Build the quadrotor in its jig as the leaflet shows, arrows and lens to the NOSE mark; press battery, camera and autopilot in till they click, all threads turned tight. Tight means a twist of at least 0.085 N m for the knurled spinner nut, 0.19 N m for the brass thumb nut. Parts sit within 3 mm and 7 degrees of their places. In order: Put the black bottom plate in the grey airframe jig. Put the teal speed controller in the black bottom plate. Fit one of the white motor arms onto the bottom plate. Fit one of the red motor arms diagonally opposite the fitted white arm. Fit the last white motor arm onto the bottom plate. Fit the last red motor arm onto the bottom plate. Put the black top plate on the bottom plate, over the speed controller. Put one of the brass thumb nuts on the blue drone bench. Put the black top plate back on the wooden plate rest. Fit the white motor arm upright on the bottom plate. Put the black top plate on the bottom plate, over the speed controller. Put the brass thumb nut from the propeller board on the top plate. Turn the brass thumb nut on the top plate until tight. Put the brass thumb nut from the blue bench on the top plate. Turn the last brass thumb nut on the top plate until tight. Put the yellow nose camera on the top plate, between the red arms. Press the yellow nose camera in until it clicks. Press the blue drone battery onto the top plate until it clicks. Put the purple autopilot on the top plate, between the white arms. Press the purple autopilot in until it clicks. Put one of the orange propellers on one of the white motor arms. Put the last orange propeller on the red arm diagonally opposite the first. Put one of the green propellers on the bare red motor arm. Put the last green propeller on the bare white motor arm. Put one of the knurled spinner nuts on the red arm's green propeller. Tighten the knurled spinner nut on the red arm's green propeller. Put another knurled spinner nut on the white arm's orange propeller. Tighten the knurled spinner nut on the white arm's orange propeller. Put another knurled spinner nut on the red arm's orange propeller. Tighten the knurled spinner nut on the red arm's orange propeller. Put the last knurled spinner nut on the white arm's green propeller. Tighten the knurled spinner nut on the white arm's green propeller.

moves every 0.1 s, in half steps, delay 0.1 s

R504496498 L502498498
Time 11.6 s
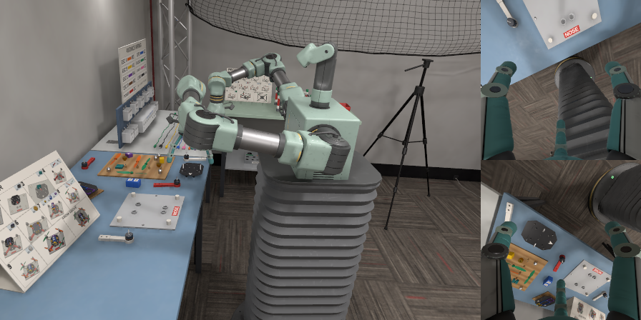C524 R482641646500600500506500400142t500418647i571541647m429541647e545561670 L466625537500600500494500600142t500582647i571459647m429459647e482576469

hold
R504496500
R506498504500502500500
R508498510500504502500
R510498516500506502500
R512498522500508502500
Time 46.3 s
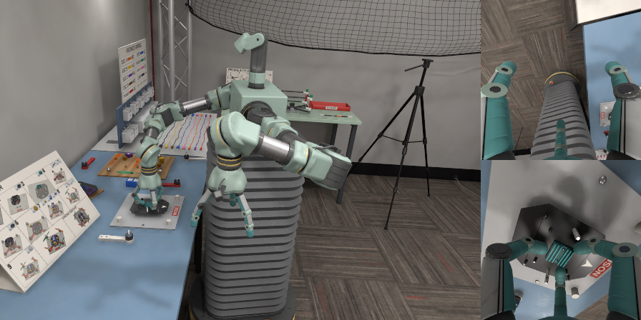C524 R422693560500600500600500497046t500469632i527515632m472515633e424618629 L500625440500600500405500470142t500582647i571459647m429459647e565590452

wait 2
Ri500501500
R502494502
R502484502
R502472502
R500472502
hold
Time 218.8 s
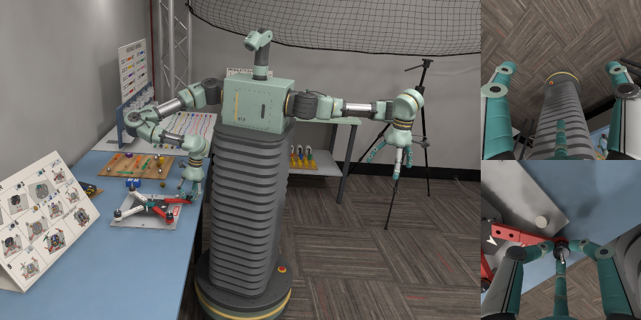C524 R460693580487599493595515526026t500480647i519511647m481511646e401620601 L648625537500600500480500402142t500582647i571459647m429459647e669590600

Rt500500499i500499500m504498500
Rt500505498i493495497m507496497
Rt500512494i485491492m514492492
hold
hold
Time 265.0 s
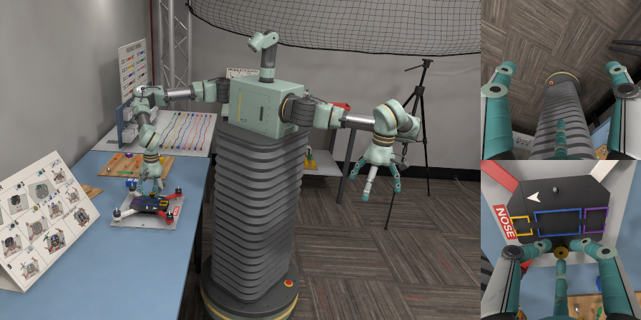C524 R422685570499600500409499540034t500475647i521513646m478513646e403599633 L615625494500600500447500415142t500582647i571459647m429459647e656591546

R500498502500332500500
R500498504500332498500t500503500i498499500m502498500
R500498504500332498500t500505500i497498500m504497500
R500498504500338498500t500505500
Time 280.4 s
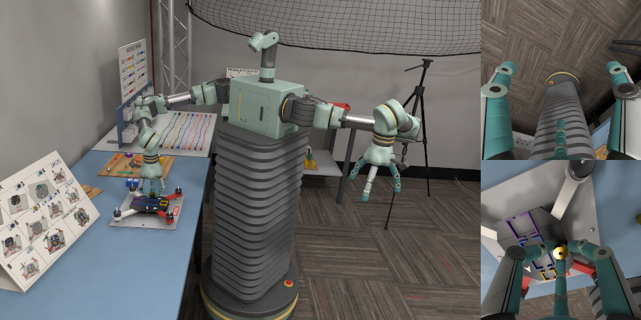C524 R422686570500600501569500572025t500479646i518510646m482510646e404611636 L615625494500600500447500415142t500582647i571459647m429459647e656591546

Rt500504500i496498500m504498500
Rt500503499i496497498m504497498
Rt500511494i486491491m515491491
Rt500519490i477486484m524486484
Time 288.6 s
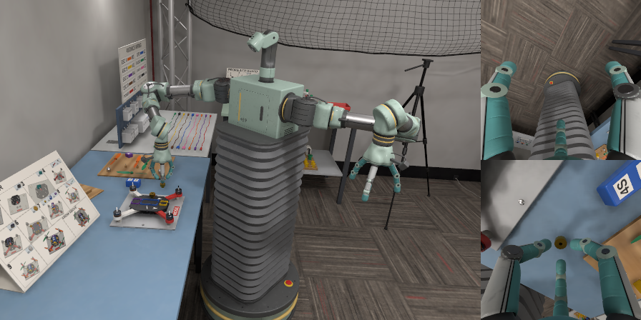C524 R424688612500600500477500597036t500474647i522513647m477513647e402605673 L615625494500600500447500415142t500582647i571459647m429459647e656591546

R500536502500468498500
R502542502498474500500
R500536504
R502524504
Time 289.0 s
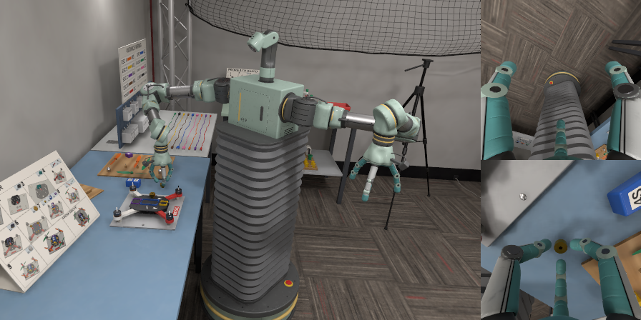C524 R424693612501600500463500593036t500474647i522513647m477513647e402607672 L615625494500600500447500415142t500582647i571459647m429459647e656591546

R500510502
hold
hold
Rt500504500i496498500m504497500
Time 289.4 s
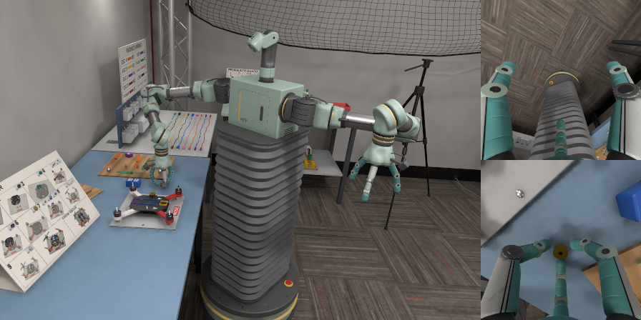C524 R424696612500600500461500592036t500474647i522513647m477513647e402608672 L615625494500600500447500415142t500582647i571459647m429459647e656591546

Rt500505500i495498500m505497500
Rt500505500i495497500m505497500
Rt500505500i495497500m505497500
Rt500505500i495497500m505497500
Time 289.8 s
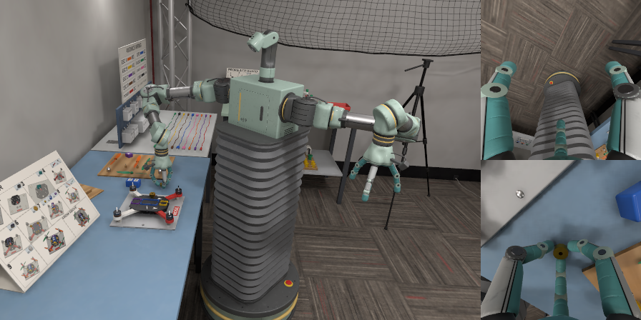C524 R424696612500600500461500592024t500480647i517510647m483510647e402608672 L615625494500600500447500415142t500582647i571459647m429459647e656591546

Rt500505500i495497500m505497500
Rt500502499i497498498m503498498
Rt500506497i491495495m509495495
Rt500511494i485491491m515492491
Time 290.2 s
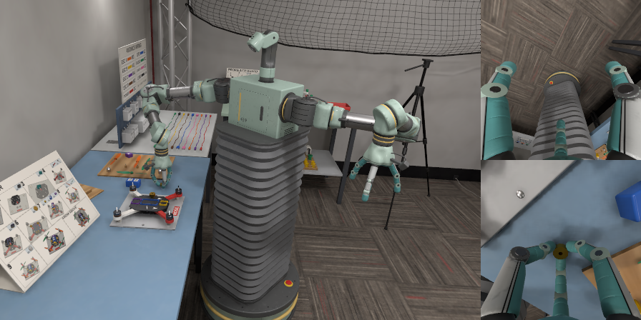C524 R424696612500600500461500592020t500482647i515509647m484509647e402608672 L615625494500600500447500415142t500582647i571459647m429459647e656591546

Rt500509496i488493494m512494494
Ri489494494
hold
Rm511493494
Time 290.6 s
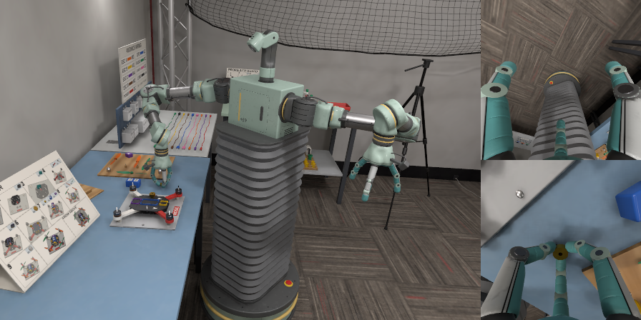C524 R424696612500600500461500592019t500483646i515508646m485509647e402608672 L615625494500600500447500415142t500582647i571459647m429459647e656591546

hold
hold
R500484502
R500470500500498500500
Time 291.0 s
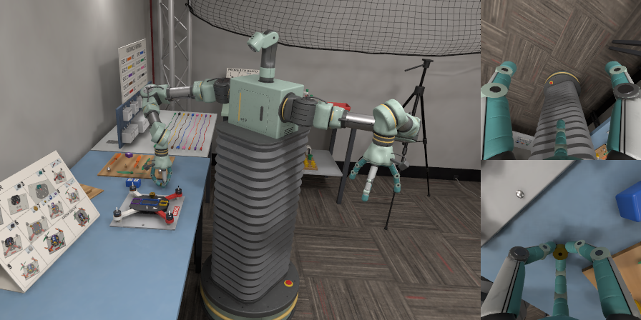C524 R424696612500600500461500592019t500482646i515508646m485509646e402608672 L615625494500600500447500415142t500582647i571459647m429459647e656591546

R500456488500488500500
R500450472500472500500
R499446444500448500500
R497444420500426500500
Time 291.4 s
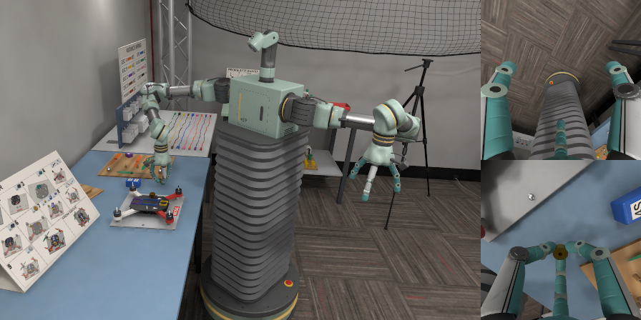C524 R424690609500600500454500589019t500482646i515508646m485509646e402605672 L615625494500600500447500415142t500582647i571459647m429459647e656591546

R495444394500404500500
R493446378500388500500
R494452368500378500500t500510496i487494494m513493494
R494456366500374500500t500511495i486493493m514492492
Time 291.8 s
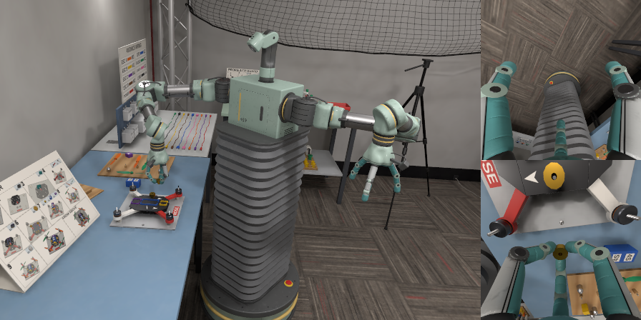C524 R423681590501600501413500549019t500482646i515508646m485509647e400598652 L614625494500600500447500415142t500582647i571459647m429459647e656591546

R496462364500374500500t500512494i485492492m516491491
R496468364498374500500
R496476364498374500500
R494484368498376500500
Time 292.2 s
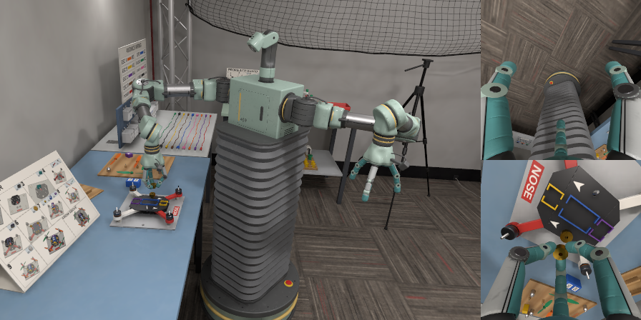C524 R423676569500600501401501483018t500483646i515508646m485509647e403592632 L615625494500600500447500415142t500582647i571459647m429459647e656591546

R493494380498386500500
R495506398498402500500
R497520426498428500500
R499532454498454500500
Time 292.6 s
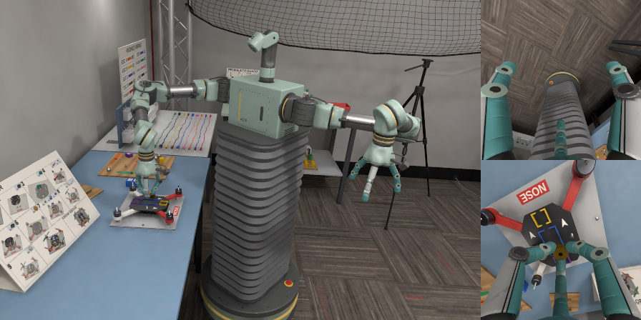C524 R422676551500600501425501434018t500483646i515508646m485509647e409591616 L615625494500600500447500415142t500582647i571459647m429459647e656591546

R498530480500476500500t500507497i489495495m511493494
R498522494
hold
hold
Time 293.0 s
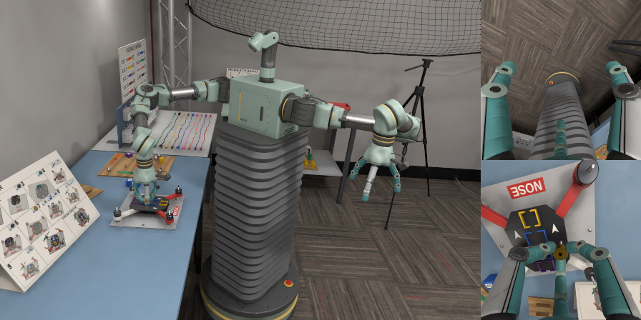C524 R421680548500600501433501426019t500483646i515509646m484509647e410594612 L615625494500600500447500415142t500582647i571459647m429459647e656591546

R502498502
hold
hold
R500500504
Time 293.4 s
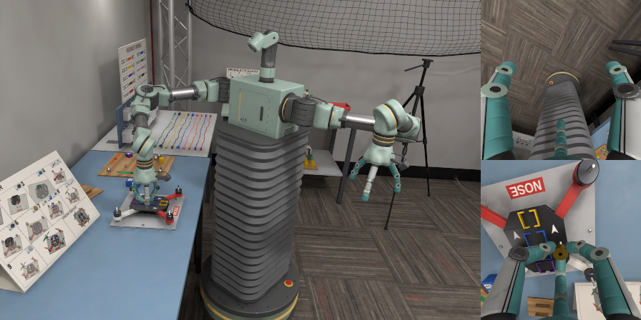C524 R422681548500600501433501426019t500483646i515509646m484509647e411594612 L615625494500600500447500415142t500582647i571459647m429459647e656591546

R500504504
R500508504
R500510504
R500510504
R500508504
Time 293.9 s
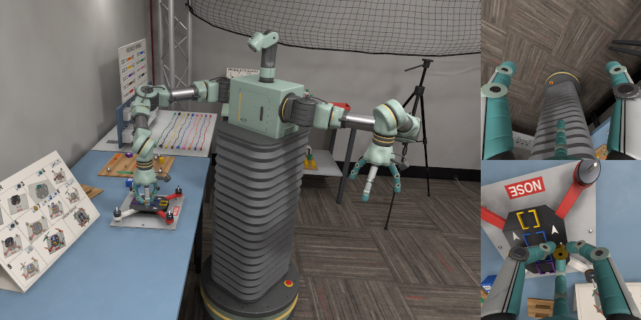C524 R422682548500600501433501426019t500483646i515509646m484509647e411595612 L615625494500600500447500415142t500582647i571459647m429459647e656591546

R500508502
R500508502
R500510502
R500510502
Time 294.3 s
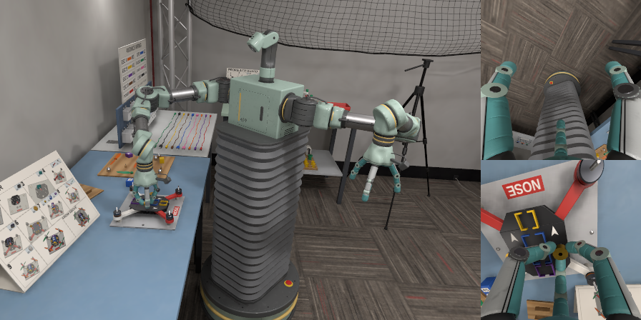C524 R422684548500600501433501426019t500483646i514509646m484509647e411596612 L615625494500600500447500415142t500582647i571459647m429459647e656591546

R500508502
Ri490494495m512494494
hold
Rt500509496i489493494m514493493
Rt500511495i487492493m516492492
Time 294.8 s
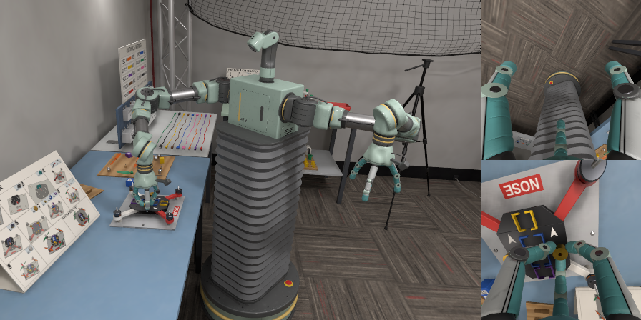C524 R422685548500600501433501426018t500483646i514508646m484509646e411597611 L615625494500600500447500415142t500582647i571459647m429459647e656591546

Rt500512494i485492492m517492491
R500500504500508500500
R500500504500548502500
R500498502500598502500
R500498502500638502500
R498500502500658502500
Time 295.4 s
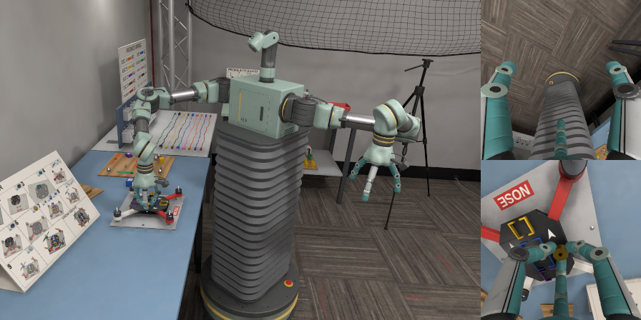C524 R422685548500600501415500448018t500483646i515508646m485509646e411598612 L615625494500600500447500415142t500582647i571459647m429459647e656591546

R498500502500666502500
R498500502500668502500
R498500504500668502500i485493492m516490491
R498500504500668502500
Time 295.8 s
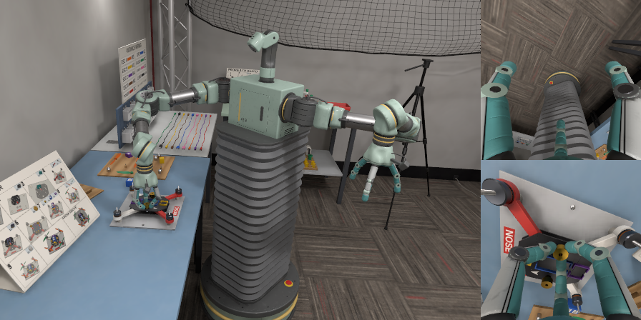C524 R421685548500600502409499542018t500483646i515508646m485509646e411602613 L615625494500600500447500415142t500582647i571459647m429459647e656591546

R498500504500668502500
R498500504500668502500
R498500504500668502500
R500500506500668502500
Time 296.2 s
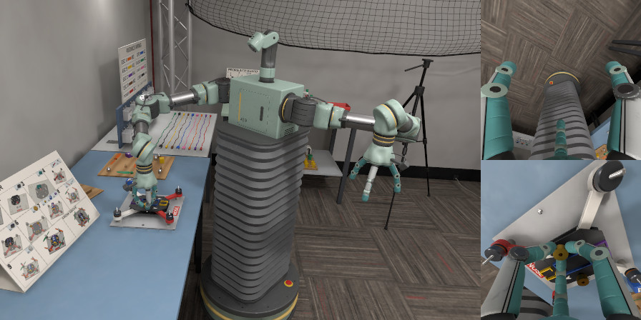C524 R421685548500600502476498597018t500483646i515508646m485509646e411606614 L615625494500600500447500415142t500582647i571459647m429459647e656591546

R500500506500668502500
R500500506500668502500
R500500506500668502500
R500500506500668502500t500511495i484494492m516490491
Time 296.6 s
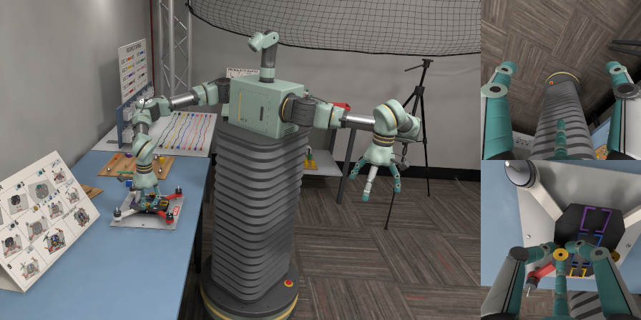C524 R421685549501600501561499579018t500483646i515508646m485509646e411610616 L615625494500600500447500415142t500582647i571459647m429459647e656591546

R502500504500668502500
R502500504502668502500e510544506
R502500504502668502500
R502500504500668502500
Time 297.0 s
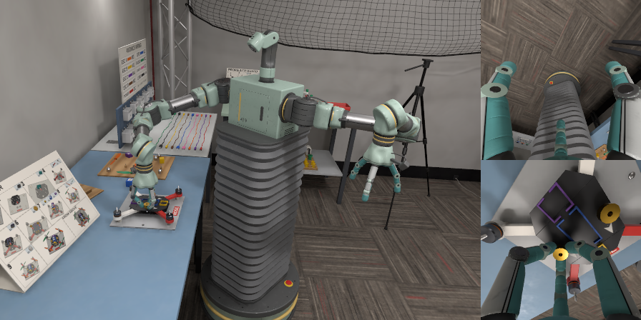C524 R421685549501600501600499502018t500483646i514509646m485509646e411616618 L615625494500600500447500415142t500582647i571459647m429459647e656591546

R502500502500668502500
R502500502500668502500t500508496i488495494m512492493
R502500502500668500500t500503499i496498498m504497498
R502500502500652500500t500499500i501500500m499500500
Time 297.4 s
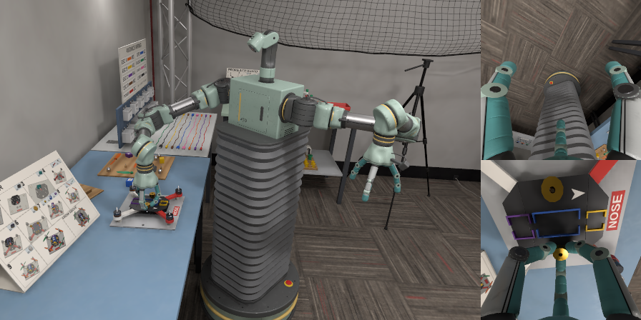C524 R422685549500600501572500431019t500483646i514509646m484509646e413621618 L615625494500600500447500415142t500582647i571459647m429459647e656591546

R500498502500570500500t500498500i502501500m498501500e504506496
R500496502500472500500t500497500i502502500m497501500
R498492502498390500500t500496500i503503500m497501500
R498490502498350500500t500494500i505503500m496503500
